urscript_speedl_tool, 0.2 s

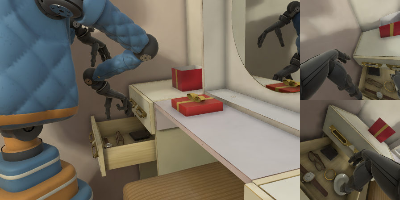R -173 360 1172, -1 100 2, 87 0 49, 73, tips 17 2 124, 28 92 125, 6 92 125, -13 40 67. L -244 133 1293, 8 100 -3, -51 1 -86, 96, tips 17 13 122, 29 -106 123, 6 -107 125, -18 -107 121. Camera 1011, -2 25 97, 100 7 0

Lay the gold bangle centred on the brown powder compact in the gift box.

speedl(in_tool([0.102, 0.014, 0.214, 0.02, 0.03, 0.16]), a=5) # right
rq_move(60) # right
set_thumb([0.000, 0.000, 0.000]) # right
set_index([0.000, 0.000, 0.000]) # right
set_middle([0.000, 0.000, 0.000]) # right
set_ring([0.000, 0.000, 0.000]) # right
speedl(in_tool([0.000, 0.000, 0.000, 0.00, 0.00, 0.00]), a=5) # left
rq_move(0) # left
set_thumb([0.000, 0.000, 0.000]) # left
set_index([0.000, 0.000, 0.000]) # left
set_middle([0.000, 0.000, 0.000]) # left
set_ring([0.000, 0.000, 0.000]) # left
